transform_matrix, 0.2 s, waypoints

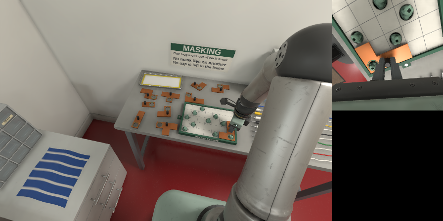R 473 -57 37, 0 0 -100, 94 -34 0, 12. Camera 6 166 703, 60 13 -79, 22 -98 0
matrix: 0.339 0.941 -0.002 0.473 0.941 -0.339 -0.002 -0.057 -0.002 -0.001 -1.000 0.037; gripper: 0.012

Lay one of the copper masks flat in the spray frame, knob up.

matrix: 0.339 0.941 0.000 0.470 0.941 -0.339 -0.001 -0.060 -0.001 0.000 -1.000 0.035; gripper: 0.025
